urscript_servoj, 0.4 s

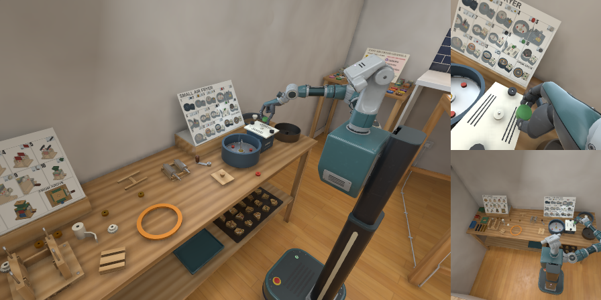R joints 109 63 -113 97 88 -44 40, 610 -246 180, 0 26 -96, 100 3 0, 27, tips 15 25 124, 24 67 125, 6 67 125, -10 42 56, -22 41 51. Torso joints 673. Base. Camera -130 884 815, 57 -61 -55, -71 -71 5
servoj([1.9073, 1.1042, -1.9787, 1.6937, 1.5328, -0.7689, 0.6905])
rq_move(184)
set_thumb([0.015, 0.025, 0.124])
set_index([0.024, 0.067, 0.125])
set_middle([0.006, 0.067, 0.125])
set_ring([-0.010, 0.042, 0.056])
set_little([-0.022, 0.041, 0.051])
set_torso([0.673])
set_base([0.000, 0.000, 0.0000])

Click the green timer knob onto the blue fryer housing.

servoj([1.9185, 1.0712, -1.9732, 1.8292, 1.3814, -0.8121, 0.9459])
rq_move(224)
set_thumb([0.018, 0.052, 0.115])
set_index([0.022, 0.052, 0.121])
set_middle([0.006, 0.055, 0.120])
set_little([-0.021, 0.041, 0.051])
set_base([0.000, 0.000, -0.0001])
